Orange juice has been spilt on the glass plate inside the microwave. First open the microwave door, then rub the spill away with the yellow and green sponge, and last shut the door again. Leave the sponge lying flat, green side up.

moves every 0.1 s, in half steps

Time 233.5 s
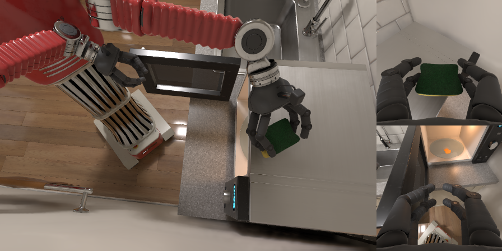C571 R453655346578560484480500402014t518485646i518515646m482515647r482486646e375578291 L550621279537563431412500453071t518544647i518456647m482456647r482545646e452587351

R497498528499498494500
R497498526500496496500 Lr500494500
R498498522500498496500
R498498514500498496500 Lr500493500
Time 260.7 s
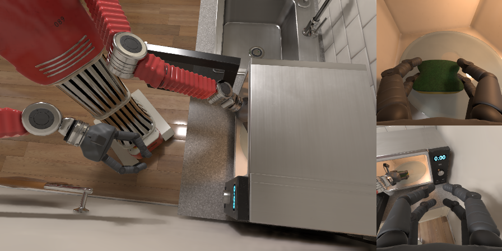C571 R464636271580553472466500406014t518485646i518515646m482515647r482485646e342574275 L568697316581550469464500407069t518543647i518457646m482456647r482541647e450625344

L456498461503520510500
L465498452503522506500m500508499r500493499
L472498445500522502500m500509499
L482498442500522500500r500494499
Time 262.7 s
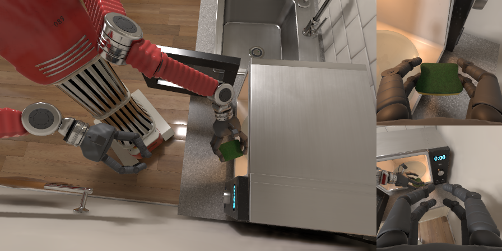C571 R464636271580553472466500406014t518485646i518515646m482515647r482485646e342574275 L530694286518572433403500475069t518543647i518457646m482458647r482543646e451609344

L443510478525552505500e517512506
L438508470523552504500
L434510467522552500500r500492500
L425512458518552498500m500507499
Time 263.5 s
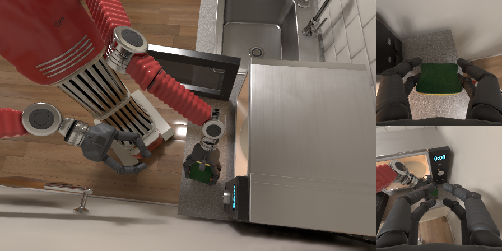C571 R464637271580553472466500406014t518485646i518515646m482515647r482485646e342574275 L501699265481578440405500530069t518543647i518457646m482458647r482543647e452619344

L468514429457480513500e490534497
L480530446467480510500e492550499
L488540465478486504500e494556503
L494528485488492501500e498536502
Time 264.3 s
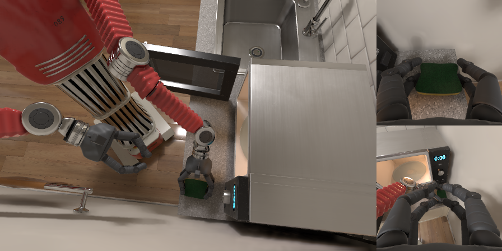C571 R464636271580553472466500406014t518485646i518515646m482515647r482485646e342574275 L497706253486562423402500518069t518543647i518457646m482457647r482542647e450630345

L500508502
L500518502t500502500i500498500m500505499r500495500
L500514502t500505500i500495500m500500499r500499500
Lt500508500i500492500m500496500r500503500
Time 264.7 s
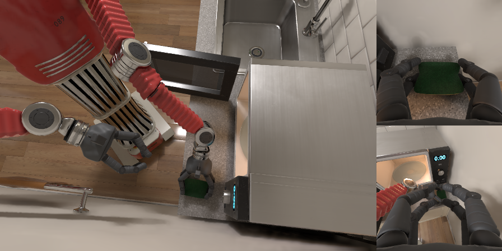C571 R464636271580553472466500406014t518485646i518515646m482515647r482485646e342574275 L498709253486562423402500518076t518546647i518454647m482454646r482545647e451632345

Lt500510500i500490500m500492500r500507500
Lt500511500i500489500m500489501r500511501
Lt500509500i500491500m500488500r500512500
Lt500505500m500490500r500510500
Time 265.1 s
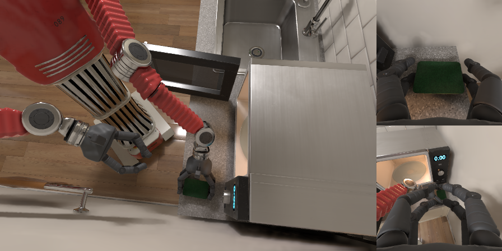C571 R464637271580553472466500406014t518485646i518515646m482515647r482485646e342574275 L498709253486562423402500518100t518559647i518442647m482441647r482558647e451633345

Lm500497500r500504500
Lr500500499
Lm500502500r500498500
hold
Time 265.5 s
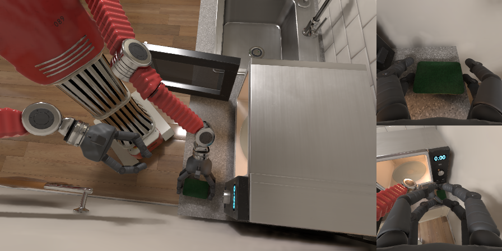C571 R464636271580553472466500406014t518485646i518515646m482515647r482485646e342574275 L498709253486562423402500518102t518559647i518441647m482440647r482560647e451633345

hold
hold
L502470516500510500500
L505442530500518500500t500499500i500502500m500501500r500499500
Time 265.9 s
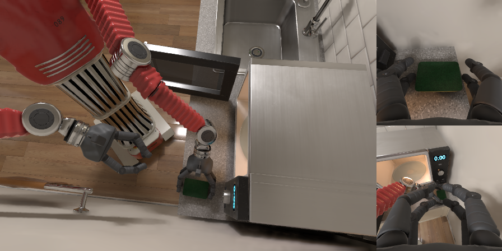C571 R464637271580553472466500406014t518485646i518515646m482515647r482485646e342574275 L498705255482562423403500523102t518560647i518441647m482440647r482559647e451631345

L510418535502520500500t500495500i500505500m500505500r500496500
L510402537502520500500t500492500i500508500m500508500r500492500
L510394533502518500500t500490500i500510500m500510500r500490500e506436497
L509390527502516500500t500492500i500511500m500511500r500489500e504434502
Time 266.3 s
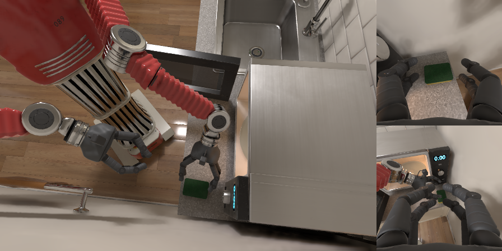C571 R464636271580553472466500406014t518485646i518515646m482515647r482485646e342574275 L500685262472563427407500536083t518550647i518451647m482449647r482550647e451618344

L510386521500512500500t500494500i500511500m500511500r500489500e503434506
L510388519500510500500t500495500i500512500m500512500r500489500
L511392525502508500500t500495500i500512500m500512500r500489500
L514394535t500493500i500512500m500512500r500488500
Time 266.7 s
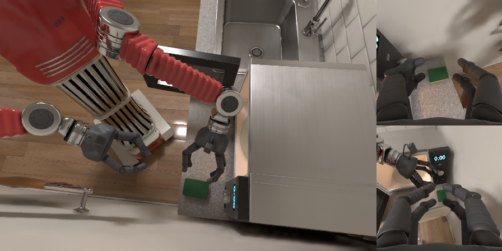C571 R464636271580553472466500406014t518485646i518515646m482515647r482485646e342574275 L502662267468563429409500542062t518543647i518465647m482464647r482537647e451605345

L517402548504502500500t500493500i500511500m500511500r500488500
L521414562506502497500t500491500i500511500m500511500r500488500e498442514
L524424576508500497500t500490500i500512500m500512500r500488500e498442516
L527438584510498497500t500489500i500512500m500512500r500488500
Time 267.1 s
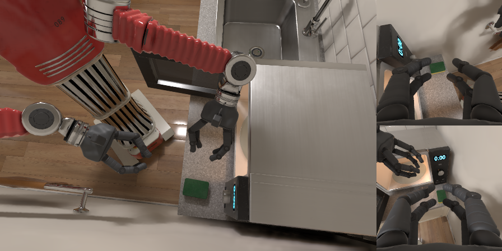C571 R464636271580553472466500406014t518485646i518515646m482515647r482485646e342574275 L507647279469566432409500542041t518533647i518476647m482475647r482525647e449592348

L530446593510498495500t500489500i500505500m500505500r500494500
L529456597510496495500t500489500i500505500m500505500r500494500
L529466601512496497500t500489500m500504500
L527472604512496497500t500496498i500509497m500509497r500491497e506468517
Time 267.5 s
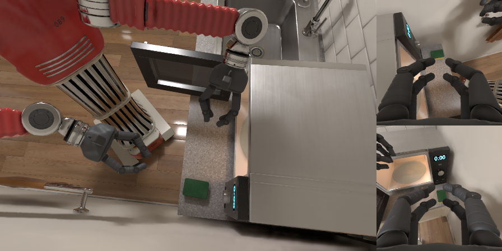C571 R464636271580553472466500406014t518485646i518515646m482515647r482485646e342574275 L514637303474573437408500538017t518518647i518485647m482484647r482516647e448584350

L521478604510494497500t500487494i500522490m500523490r500478490e507452527
L513480605510496497500t500498500i500499500m500499500r500501500e503452528
L504484608508496497500t500495499i500504498m500504498r500495498e503454528
L496488609t500504503i500489505m500492503r500508503e499452530
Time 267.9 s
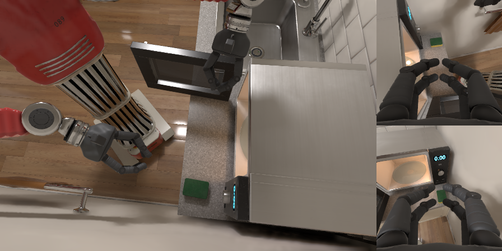C571 R464636271580553472466500406014t518485646i518515646m482515647r482485646e342574275 L517633323477576440406500535004t518512645i518492644m482491644r482509644e449574356

L486494610502498500500e497456528
L475498607502498500500t500503502e496450537
L463502605500498500500e494452537
L454506599496500502500e495466527
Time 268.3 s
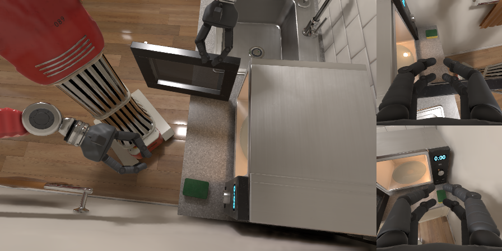C571 R464636271580553472466500406014t518485646i518515646m482515647r482485646e342574275 L510634348479576438406501533013t518515647i518486647m482486646r482514646e448563364

L448512596494500503500i500499500e498476520
L443518591494502503500e500478522
L437524587494502505500
L437532583492502505500
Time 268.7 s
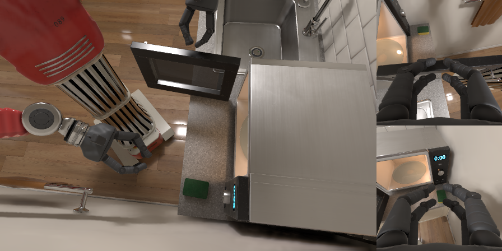C571 R464637271580553472466500406014t518485646i518515646m482515647r482485646e342574275 L499637365477573435406500533014t518515647i518485647m482486646r482514646e448558369

L439548573492502503500
L446560558494500503500
L461562530496500502500
L478554504
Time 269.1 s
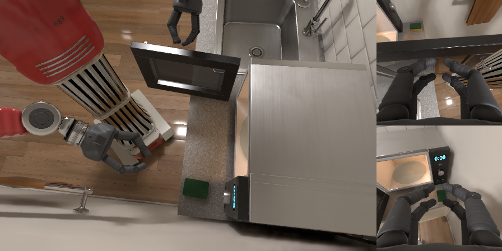C571 R464636271580553472466500406014t518485646i518515646m482515647r482485646e342574275 L487651377476568431406500533014t518515647i518485647m482486646r482514646e455560372

L492532497
hold
L498498502
hold
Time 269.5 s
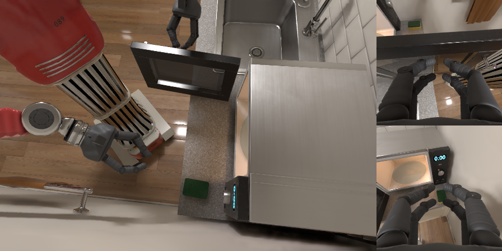C571 R464636271580553472466500406014t518485646i518515646m482515647r482485646e342574275 L487654376476568431406500533014t518515647i518485647m482486646r482514646e457562371

L498498498
L494498483500504500500
L490496467498508500500e483498490
L487496457498508500500
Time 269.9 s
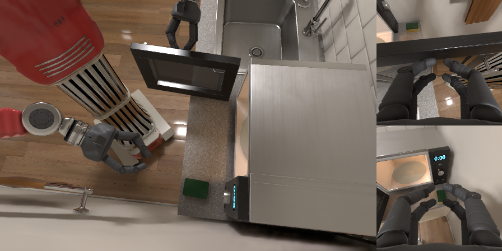C571 R464636271580553472466500406014t518485646i518515646m482515647r482485646e342574275 L486654372473568432407500537013t518515647i518486646m482486646r482514646e455562369

L486496449498510500500
L488498443498512502500
L489498437496516502500
L494498428494520503500
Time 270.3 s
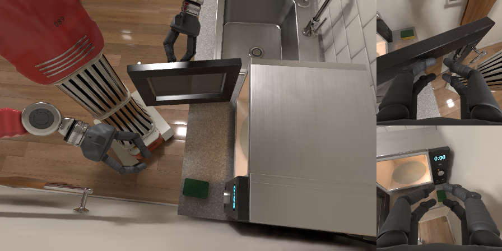C571 R464636271580553472466500406014t518485646i518515646m482515647r482485646e342574275 L483654359465567434411500546014t518515647i518485646m482486646r482514646e449563365

L497498420494524503500
L505498413494526503500
L512498410494526503500
L521496411494526503500
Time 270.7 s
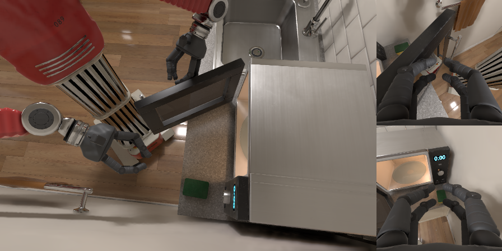C571 R464636271580553472466500406014t518485646i518515646m482515647r482485646e342574275 L485654340451563440422500563013t518515647i518486646m482486646r482514646e448568360

L527498413498522500500e519528490
L533498416504508496500
L538496421509496491500
L544496425511490489500
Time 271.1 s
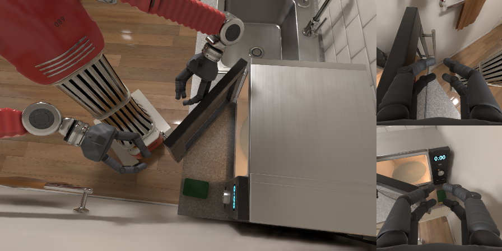C571 R464636271580553471466500406014t518485646i518515646m482515647r482485646e342574275 L492654321450567446426499567014t518515647i518485647m482486646r482514646e450574357

L551494430511488487500
L550496444509490489500m500499501
L547496455509492491500e520520498
L543496465507492493500
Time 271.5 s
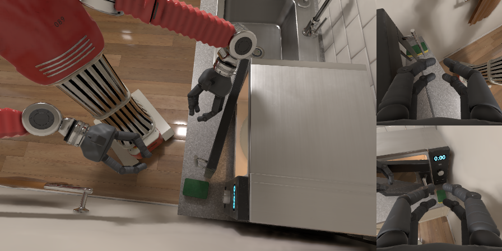C571 R464637271580553472466500406014t518485646i518515646m482515647r482485646e342574275 L502654310457574448422499563014t518515647i518485647m482485647r482514646e452580355

L539496474505494493500
L536496480505494493500
L532496482
L527496485504496496500
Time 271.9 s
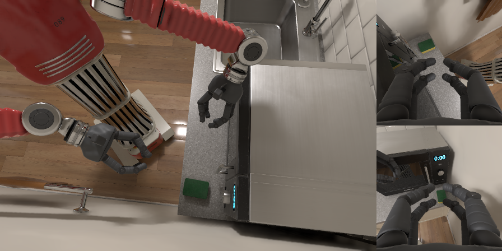C571 R464637271580553472466500406014t518485646i518515646m482515647r482485646e342574275 L511654304462578450420500560014t518515647i518485647m482485647r482514646e457584355

L523498489504496496500
L519498492
L513494495502498498500
L490478499500494500500e477496488
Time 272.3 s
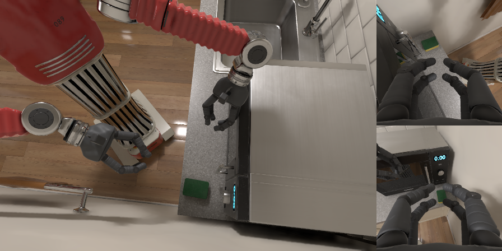C571 R464636271580553472466500406014t518485646i518515646m482515647r482485646e342574275 L514653303465580451418500558014t518515647i518485647m482487647r482514646e459587355

L472456503498490502500t500501500i500498500m500496500r500502500
L472430503494484503500t500505500i500495500m500494500r500506500
L484404502490478505500t500508500i500492500m500491500r500509500
L502398502488474505500t500510500i500490500m500490500r500511500
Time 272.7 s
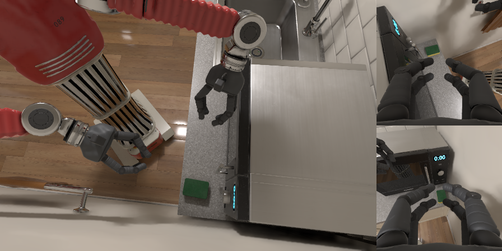C571 R464636271580553472466500406014t518485646i518515646m482515647r482485646e342574275 L510637302470576442411500546026t518521647i518479647m482479647r482521646e450579354

L516404500490474505500t500508500i500491500m500491500r500509500e486454522
L518428498492480505500
L512448499494486503500
L506472501
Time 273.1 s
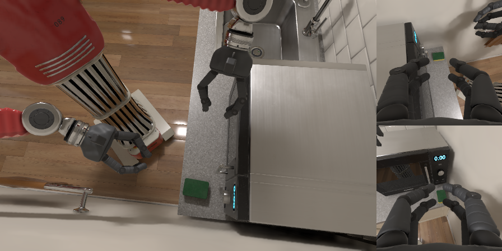C571 R464636271580553472466500406014t518485646i518515646m482515647r482485646e342574275 L514623302477572435406500533039t518528647i518472647m482472647r482528646e448571358

L502488502498498500500
hold
hold
hold
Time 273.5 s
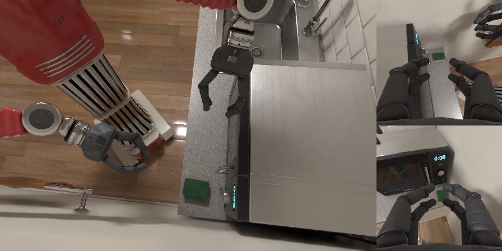C571 R464637271580553472466500406014t518485646i518515646m482515647r482485646e342574275 L514623302477572434406500533040t518528647i518472647m482472647r482528646e448571358

hold
hold
hold
hold
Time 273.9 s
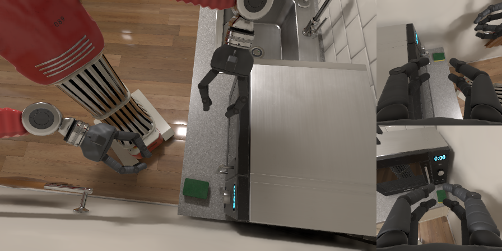C571 R464636271580553472466500406014t518485646i518515646m482515647r482485646e342574275 L514623302477572434406500533040t518528647i518472647m482472647r482528646e448571358

hold
hold
hold
hold
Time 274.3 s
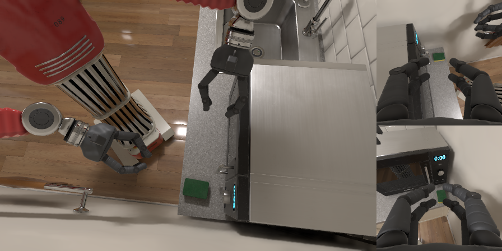C571 R464636271580553472466500406014t518485646i518515646m482515647r482485646e342574275 L514623302477572434406500533040t518528647i518472647m482472647r482528646e448571358

hold
hold
